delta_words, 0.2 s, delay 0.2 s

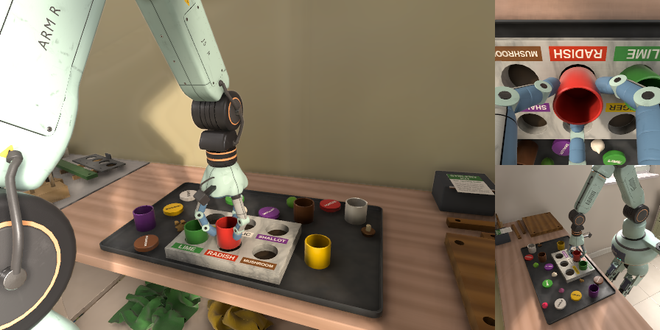R -59 354 571, 0 100 0, -61 0 79, 46, tips 0 -30 146, 27 15 146, -27 15 146. Base. Camera 1267, -2 35 94, 100 5 0

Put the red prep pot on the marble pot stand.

R right 1 down 16 near 1 tipaway 0 close 15t500508497i489494497m510494497 B500500500
